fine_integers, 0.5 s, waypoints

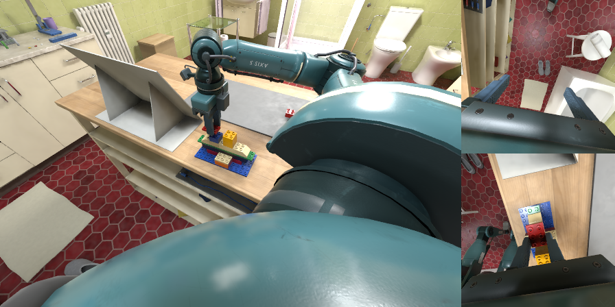R 385 -320 119, 0 0 -100, 29 -96 0, 31. L 611 238 317, 0 0 -100, -25 97 0, 110. Base. Head -48 49. Camera 81 -58 462, 44 -48 -76, -74 -67 0
38545,-32050,11907,-31044,-4556,-50,3088,61084,23844,31722,-4027,31120,9,11000,0,0,0,-8381,8616

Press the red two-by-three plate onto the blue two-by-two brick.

38015,-32324,10850,-31023,-4544,-64,0,61068,23851,31729,-4031,31119,9,11000,6,-1,0,-8373,8614
